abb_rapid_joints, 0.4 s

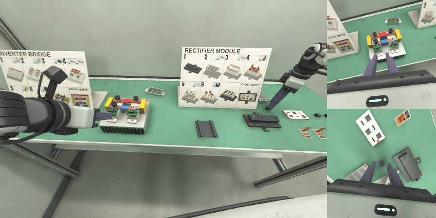R joints 95 57 -113 33 -73 82 117, 494 -639 44, 0 0 -100, -60 80 0, 45. L joints 80 60 -75 141 -124 80 65, 449 162 148, 62 -18 -77, -29 -96 0, 32. Torso joints 384. Base. Camera 148 -12 473, 67 -10 -73, -15 -99 0
T_ROB_R: MoveAbsJ [95.0,57.0,-113.2,32.8,-72.5,82.1,117.4], vmax, fine, tool0;
T_ROB_R: g_MoveTo 45.2;
T_ROB_L: MoveAbsJ [80.2,59.6,-74.9,140.8,-124.0,80.2,64.5], vmax, fine, tool0;
T_ROB_L: g_MoveTo 31.9;
Set_torso [384.3];
Set_base [0.0,0.0,0.0];

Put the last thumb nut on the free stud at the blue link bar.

T_ROB_R: MoveAbsJ [92.2,56.6,-112.7,32.2,-71.6,80.0,117.0], vmax, fine, tool0;
